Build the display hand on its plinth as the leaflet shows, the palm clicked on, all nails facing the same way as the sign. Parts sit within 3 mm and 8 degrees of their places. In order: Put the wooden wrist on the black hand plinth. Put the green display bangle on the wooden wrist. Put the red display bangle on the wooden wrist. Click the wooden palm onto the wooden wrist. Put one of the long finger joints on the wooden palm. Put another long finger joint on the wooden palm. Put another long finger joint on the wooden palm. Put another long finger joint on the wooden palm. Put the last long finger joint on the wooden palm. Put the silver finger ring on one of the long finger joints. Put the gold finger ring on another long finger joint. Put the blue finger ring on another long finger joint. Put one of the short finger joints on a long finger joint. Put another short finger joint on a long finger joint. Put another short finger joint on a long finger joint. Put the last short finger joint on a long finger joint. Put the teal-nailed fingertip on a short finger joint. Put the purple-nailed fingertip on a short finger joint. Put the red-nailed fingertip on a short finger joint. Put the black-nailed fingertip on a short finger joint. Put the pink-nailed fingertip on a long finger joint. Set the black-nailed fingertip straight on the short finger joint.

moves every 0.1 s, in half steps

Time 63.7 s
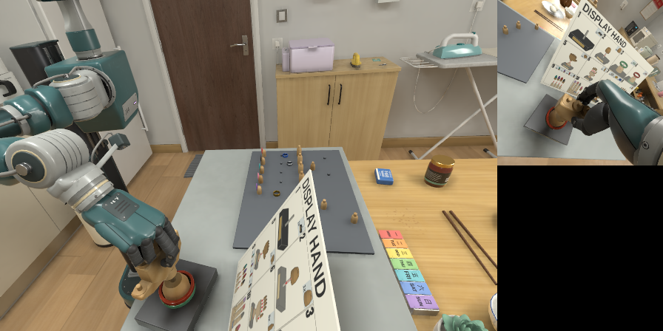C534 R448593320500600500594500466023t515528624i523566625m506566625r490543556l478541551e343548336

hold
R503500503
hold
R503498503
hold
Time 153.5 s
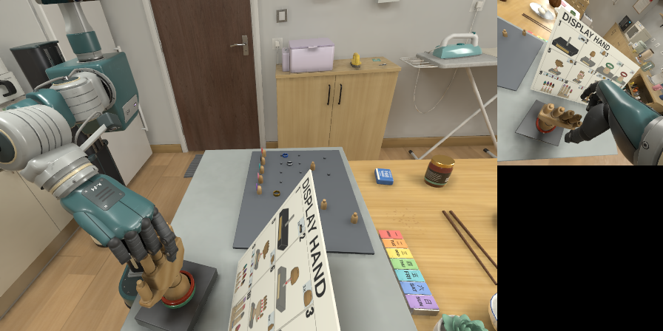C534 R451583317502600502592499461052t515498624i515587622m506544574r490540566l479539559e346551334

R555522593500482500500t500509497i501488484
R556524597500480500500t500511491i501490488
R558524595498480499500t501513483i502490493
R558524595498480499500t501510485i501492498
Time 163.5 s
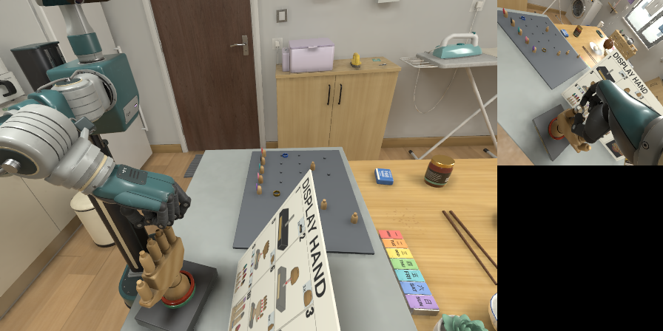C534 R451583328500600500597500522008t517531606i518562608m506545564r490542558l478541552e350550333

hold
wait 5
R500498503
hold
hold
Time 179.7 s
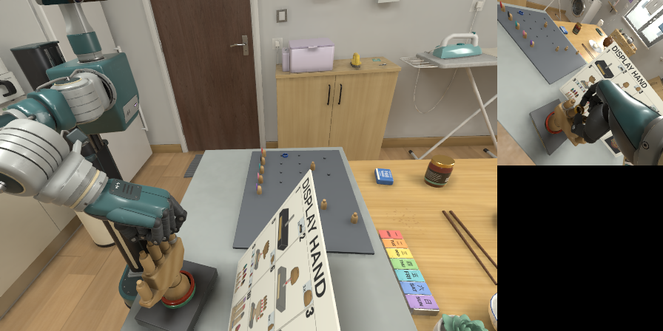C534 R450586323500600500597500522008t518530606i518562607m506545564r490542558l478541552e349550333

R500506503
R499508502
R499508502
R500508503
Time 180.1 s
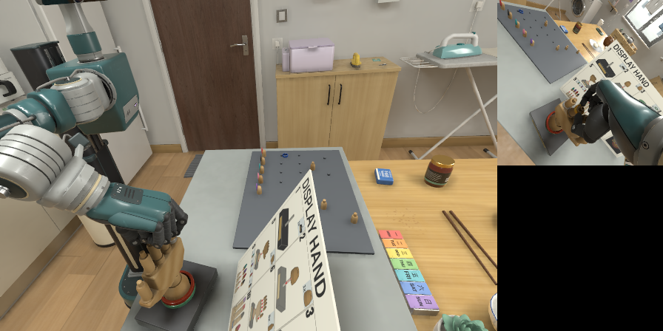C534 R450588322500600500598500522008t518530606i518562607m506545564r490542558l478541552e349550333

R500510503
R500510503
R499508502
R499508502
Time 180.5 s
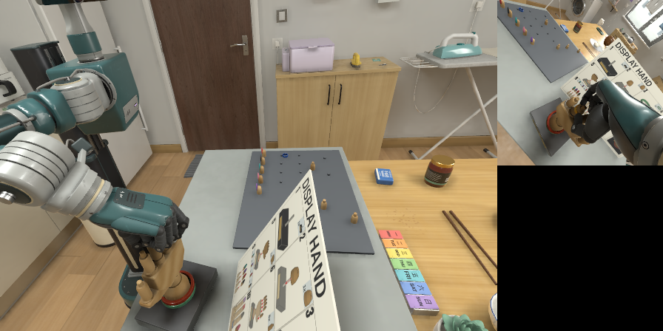C534 R450590322500600500598500522008t518530606i518562607m506545564r490542558l478541552e349550333

R500508503
R499506504
hold
hold
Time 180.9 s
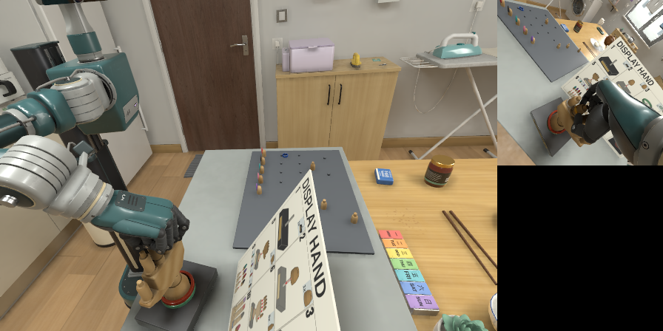C534 R450591323500600500598500522008t518530606i518562607m506545564r490542558l478541552e348550333

hold
Ri501497499
Rt499500500i500499500
Rt500499500i500501500
Rt500498500i500502500
Rt500497500i500502499
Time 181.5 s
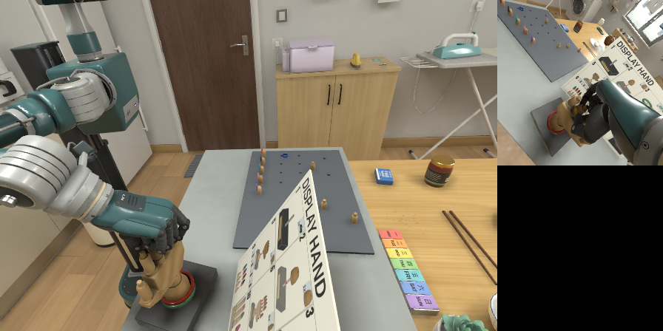C534 R450591323500600500598500522010t518529607i518564608m506545564r490542558l478541552e348550333

Rt500496501i500503500
Rt500497500i499504500m500500501r500500501l500500501
Rm500499505r500498503
Rm500500506r500497504l501497503
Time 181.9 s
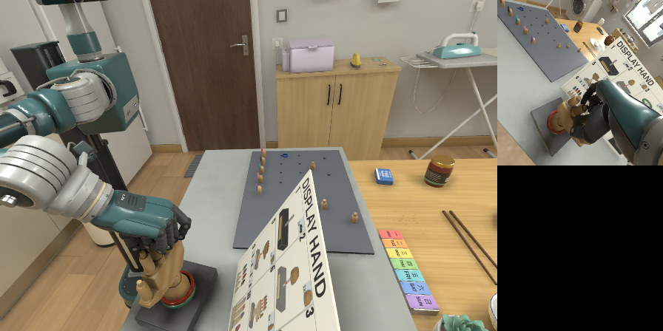C534 R450591323500600500598500522015t518525607i517568608m506544566r490542559l478541553e348550333

Rm500500506r500497504l501498504
Rm500500505r500500502l500499502
Rr500500502l500500502
Rr500500502l500500502
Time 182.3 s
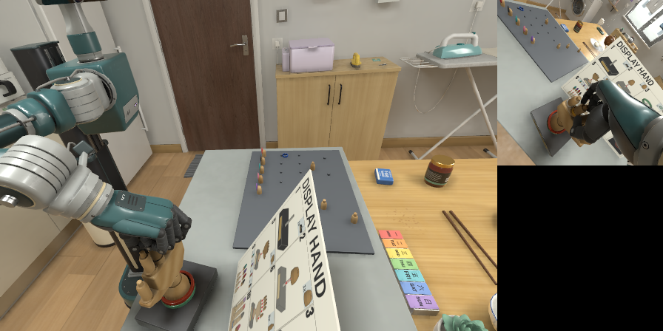C534 R450591323500600500598500522015t518525607i517568608m506544573r490540562l478539556e348550333

Rm500500501r500500502
Rl500500502
R500488503t499499500i500501500m500500501r500501501e506514500
R500466503m499500502r500501501e508514497
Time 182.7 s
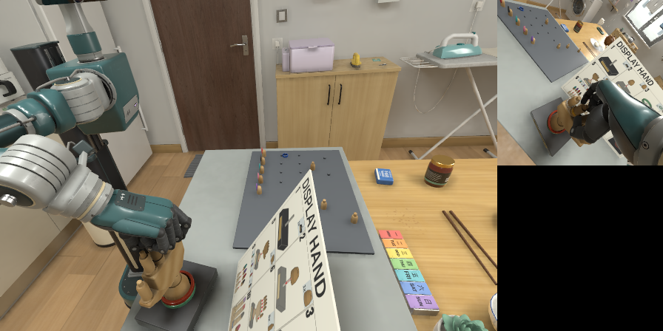C534 R450590323500600500598500522016t517525607i517568608m506544574r490540565l478539559e349551333

R505450512i500501500m500500501r500501501l501500501
R517444533r500500501
R530462557500498500500
R542494579500496500500
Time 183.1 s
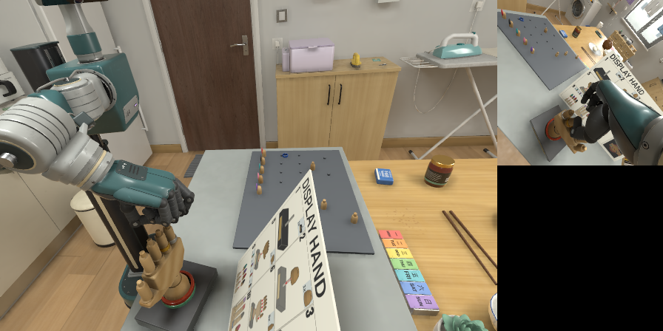C534 R454581329500600500597500523017t517524607i517569608m506544575r490540566l479539560e352551332

R550518591500496500500
R552524596500496500500
R551524594500494500500
R549524593500494500500
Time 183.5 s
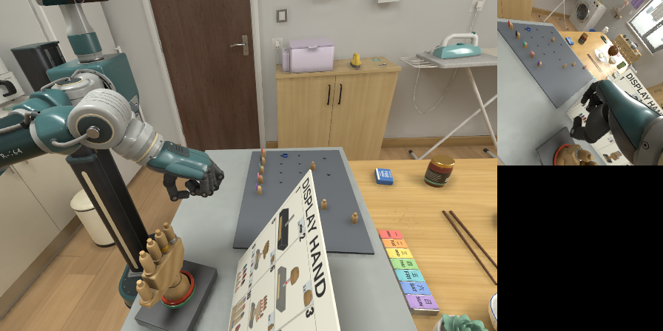C534 R463585346500600500597500526017t517524607i517569608m506544575r490540566l479539560e362549329

R551526594501494498500
R549524596501494498500
R549524596
R549524596498496499500
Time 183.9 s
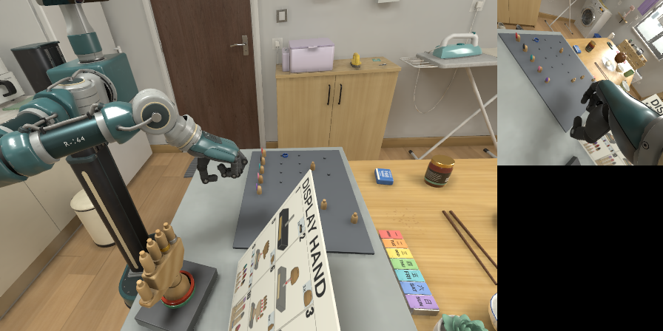C534 R476591369500600500595500530017t517524607i517569608m506544575r490540566l479539560e379549327

R548524594498494499500
R548524594498494499500e589504511
R548524594500494500500
R548524594501494498500e592506522
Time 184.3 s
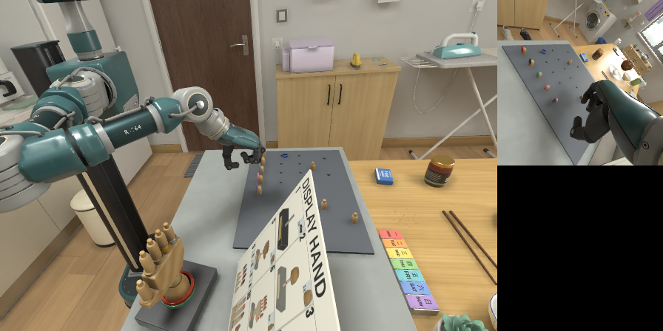C534 R486596386499600499594501534017t517524607i517569608m506544575r490540566l479539560e400551330

R548524594e591508529
R548522594500496497500e592510537
R548524594498494499500e591514545
R546524593500494500500e586512548
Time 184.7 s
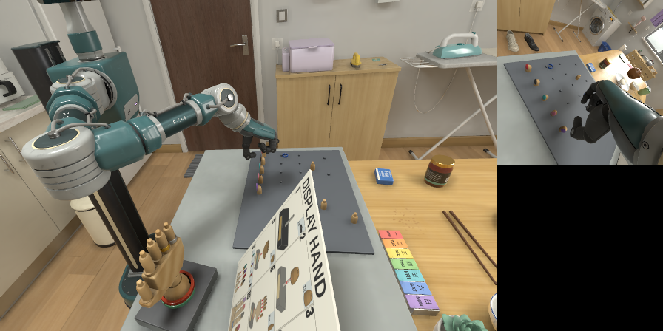C534 R497601406500600500593500537017t517524607i517569608m506544575r490540566l479539560e421553338

R546524593501494498500
R548522594500496497500
R548522594498496499500
R546524593500494500500
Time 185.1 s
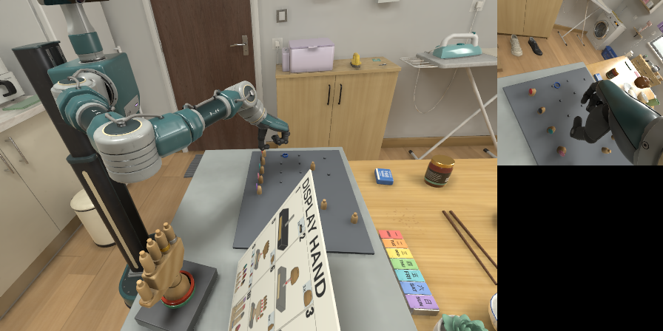C534 R509608429499600500591501541017t517524607i517569608m506544575r490540566l479539560e439556352

R545526592
R543530588500496497500e556516575
R535536570e541516562
R520542541e523520538
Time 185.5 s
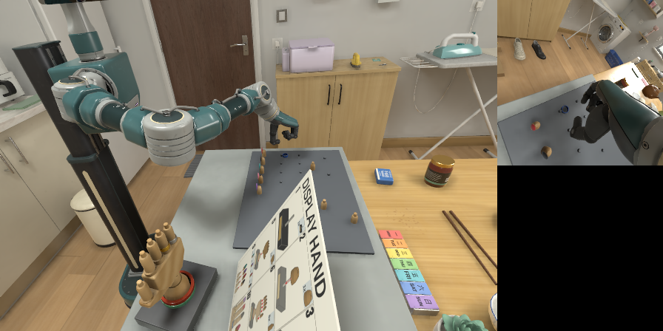C534 R519615447499600500590501544017t517524607i517569608m506544575r490540566l479539560e451560367

R505538515
R500518503
hold
R497498503
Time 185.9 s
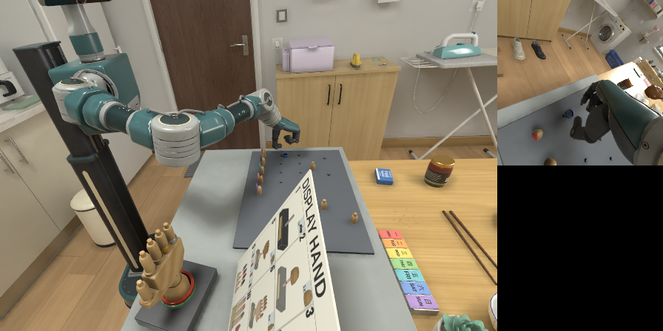C534 R520620448500600500590500544017t517524607i517569608m506544575r490540566l479539560e452562369

hold
hold
hold
R497498500
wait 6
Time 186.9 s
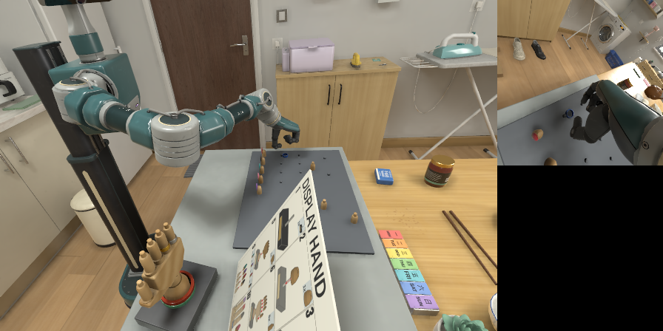C534 R520619448500600500590500544017t517524607i517569608m506544575r490540566l479539560e452562369

R497516500
R499532502
R499542502
R499542502
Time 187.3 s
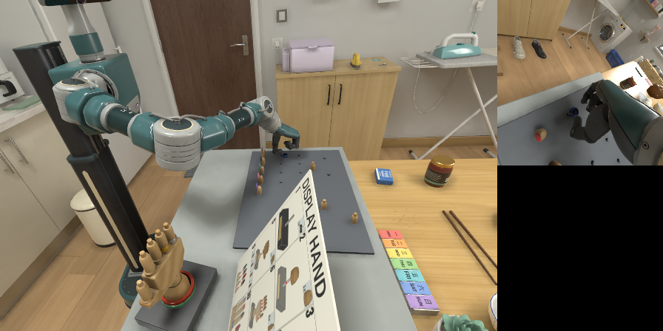C534 R520627448500600500590500544017t517524607i517569608m506544575r490540566l479539560e452565370

R497536500
R499526502
R499514502
hold
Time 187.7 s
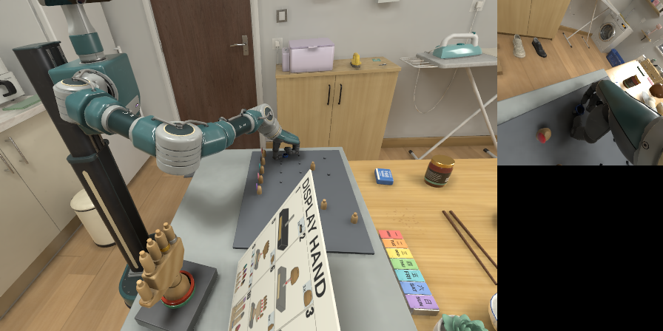C534 R520631448500600500590500544017t517524607i517569607m506544575r490540566l479539560e452568370

hold
Rt501505500i501495501
hold
hold
Rt500502500i500495500
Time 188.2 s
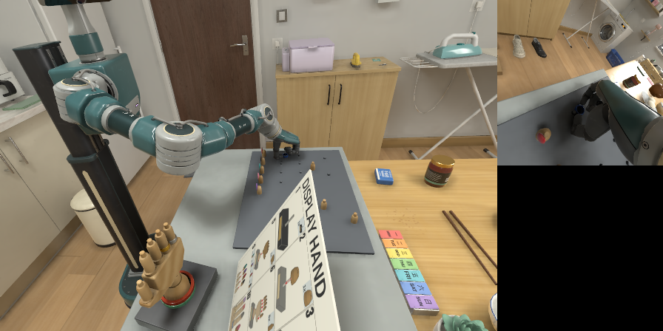C534 R520631448500600500590500544011t518529607i518565608m506544575r490540566l479539560e452568370

Ri500495500
Rt500502500i500495500
Rt500499499i500499499m500500499
Rt500502498i500497498m500500497r500500498l500500498
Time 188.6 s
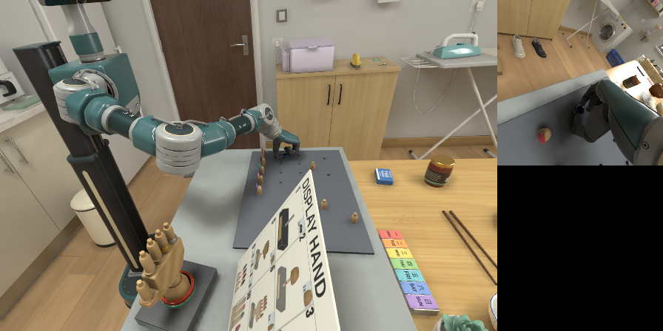C534 R520631448500600500590500544009t517529607i518563608m507544575r490540566l479539560e452568370

Rr500500497
Rt501504499i501496499m500500497l500500497
Rm500500497r500500497
Rm500500497r500500497l501500498
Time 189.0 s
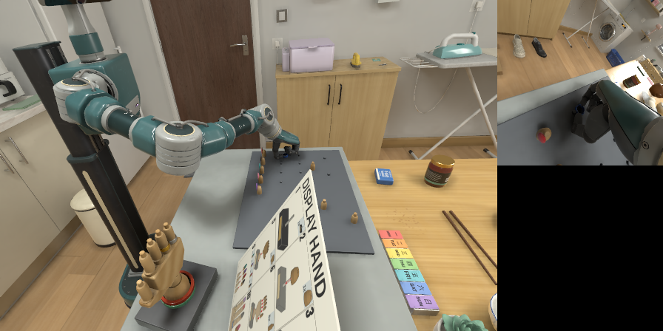C534 R520631448500600500590500544008t518530606i518562607m507544571r490540563l479539557e451568370

Rt500503499m500500497r500500497l501501498
R496490502i500495499m500500497r500500497l500501498
R497474500
R491456486500502500500m500500497r499501498l500500498
